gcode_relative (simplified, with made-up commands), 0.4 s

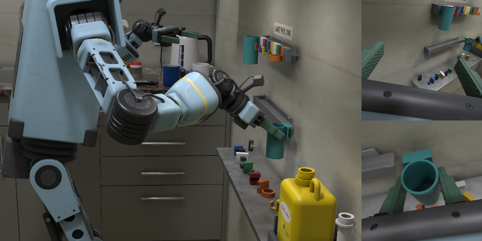R 494 -413 189, 79 -18 -58, -22 -98 0, 47. L 456 264 370, 59 -80 -7, -80 -59 -9, 110. Base. Camera -166 -1626 572, 30 92 -25, 95 -30 2

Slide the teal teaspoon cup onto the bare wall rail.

T1 G91 G1 X3.7 Y22.0 Z0.1 A0.1 B0.6 C-0.5 S37.0
